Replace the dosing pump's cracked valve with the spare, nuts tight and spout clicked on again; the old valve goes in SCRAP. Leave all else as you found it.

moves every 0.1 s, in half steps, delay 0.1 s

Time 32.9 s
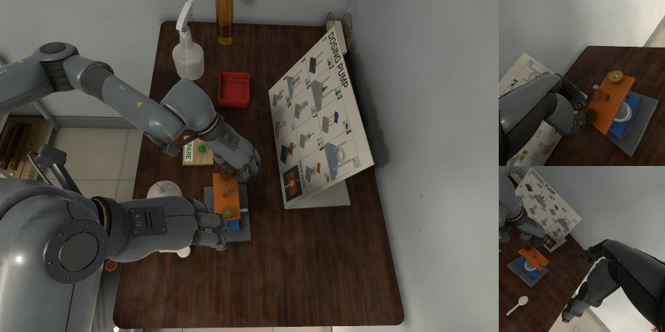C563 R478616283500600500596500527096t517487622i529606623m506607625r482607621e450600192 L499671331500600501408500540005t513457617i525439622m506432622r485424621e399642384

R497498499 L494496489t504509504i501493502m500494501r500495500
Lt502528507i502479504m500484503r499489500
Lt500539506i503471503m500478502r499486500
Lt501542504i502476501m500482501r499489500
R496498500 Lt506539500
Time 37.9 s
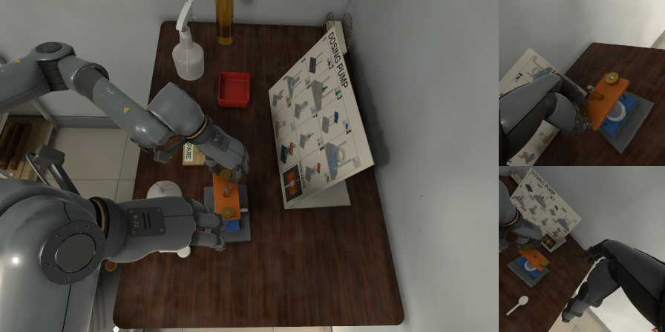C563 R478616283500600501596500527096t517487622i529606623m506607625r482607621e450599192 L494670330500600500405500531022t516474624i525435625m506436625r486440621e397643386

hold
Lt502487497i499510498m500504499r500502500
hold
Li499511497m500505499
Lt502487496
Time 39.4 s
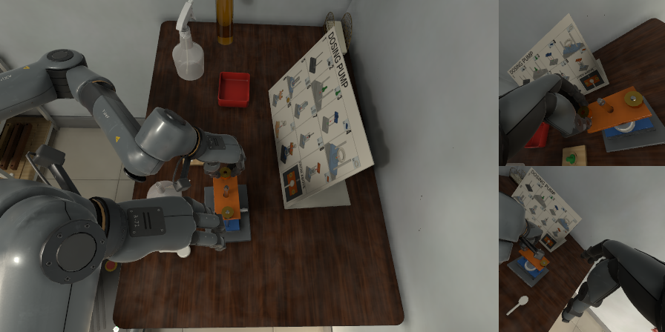C563 R478616284500600501596500527096t517487622i529606623m506607625r482607621e450600192 L494665330500600500405500470019t517472623i525435625m506437625r487443621e403642381

L498490538500510500500
L496512559500510500500
R500500500 L494528576500512500500
L494544576500516500500
L496568559500516500500
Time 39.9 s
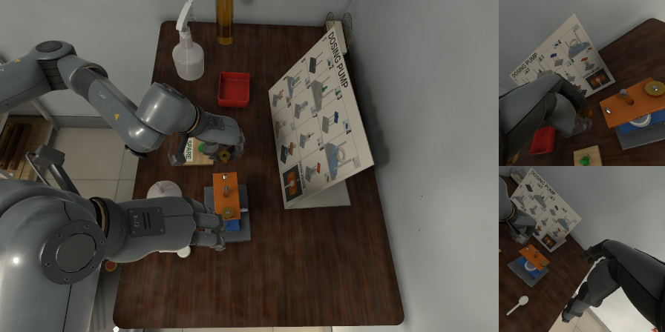C563 R478616283500600501596500527096t517487622i529606623m506607625r482607621e450600192 L493667344500600500402500479019t517472623i525435625m506437625r487443621e393643388

L498584535500516500500
L499596514500516500500
L500598504500516500500
L498600501500514500500e484532495
L497592499500512500500e488526495
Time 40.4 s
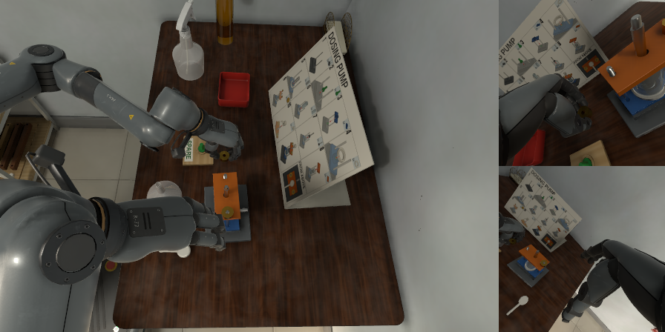C563 R478616283500600501596500527096t517487622i529606623m506607625r482607621e450600192 L493693350500600500400500496019t517472623i525435625m506437625r487443621e386651389

L498574501502510499500
L500556500502508499500
L500538500
L499526498t501490498i499508498m500503499
L500512500t500498500i500501500m500501500
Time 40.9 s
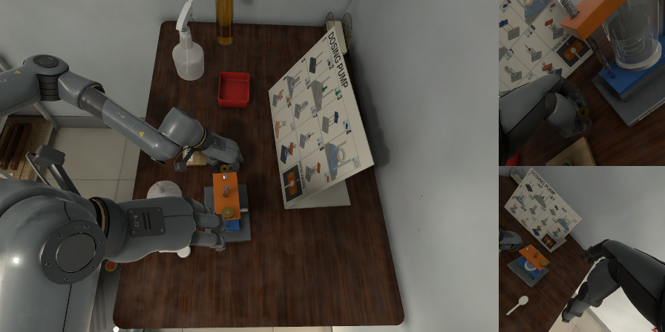C563 R478616283500600501596500527096t517487622i529606623m506607625r482607621e450600192 L493707350501600500400501501020t516472623i525436625m506437625r487443621e385656387

Lt500501500i500499500m500499500r500499500
Li500498500m500498500r500498500
Lt501501500i500497500m500497500r500497500
Lt501502500i500496501m500497500r500497500
Lt501507500i501490500m500492500r499490500
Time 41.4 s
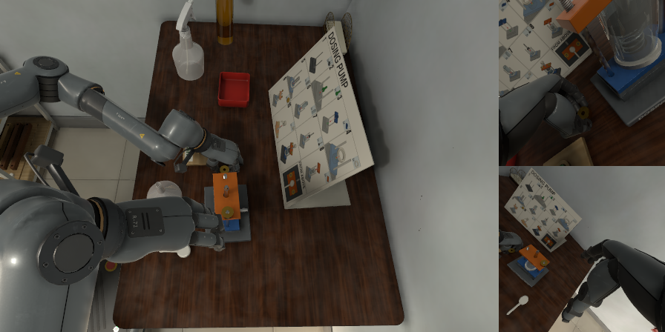C563 R478616283500600501596500527096t517487622i529606623m506607625r482607621e450600192 L493707350501600500400501501024t516475624i525435624m506434625r486440621e385656387

Lt501512500i501485500m500489500r499487500
Lt501513500i502483500r499488500
Lt500511500i501486500r499490500
Lt500508500m500497500
Lt500504499
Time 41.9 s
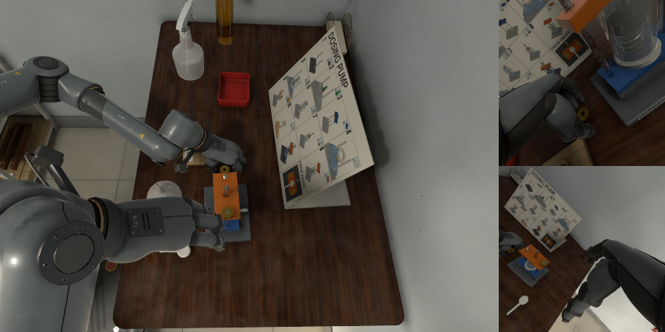C563 R478616283500600501596500527096t517487622i529606623m506607625r482607621e450600192 L493707350501600500400501501051t517489623i527418624m506424624r485424621e385656387

L498498501t500507499i501493500m500492500r499494500
L498480501t500512499i501487499m500486500r499489500
L500452500498502501500t500511500i501486499m500483499r499485500
L502424499498506501500t500505501i501495500m500490500
L499406498500506500500t500500501i500501501
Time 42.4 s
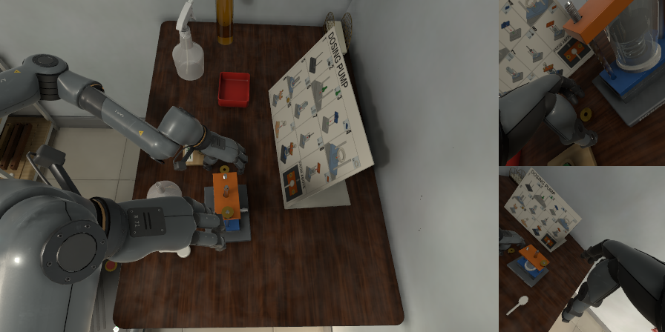C563 R478616283500600500596500527096t517487622i529606623m506607625r482607621e450600192 L493701350500600500400500503077t517500623i528404624m506409624r484411622e385652389

L500400496500508500500
L502400487500510500500i500502501e514456509
L504404473500510500500e524454503
R500500500 L502412453498510501500i500501500
L502424437498510501500
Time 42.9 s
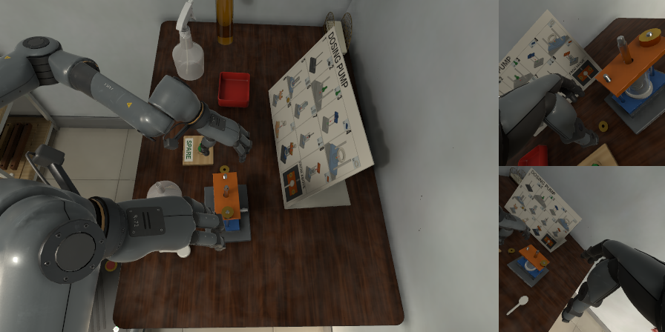C563 R478616284500600500596500527096t517487622i529606623m506607625r482607621e450600192 L493675346501600500401500511076t517499624i528407625m506407625r483408621e389642390

L506436422500510500500
L507446412500510500500
L506450410500508500500
L504452411500508500500
L505458413500510500500
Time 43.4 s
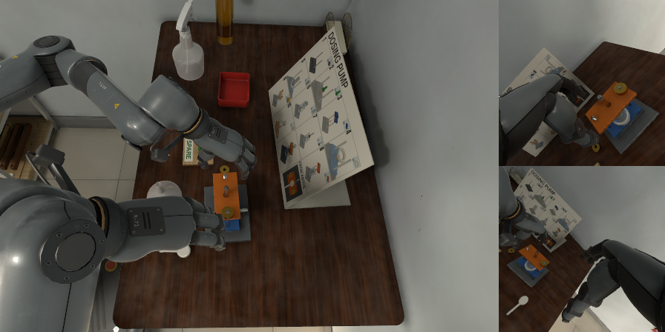C563 R478616283500600500596500527096t517487622i529606623m506607625r482607621e450600192 L494659325500600500402500519075t517499624i528408625m506407625r483408621e403638383

L505476420498510501500
L503502435498510501500
R500500500 L503534455500510500500
L502552474500508500500
L500550491499506498500e494518501
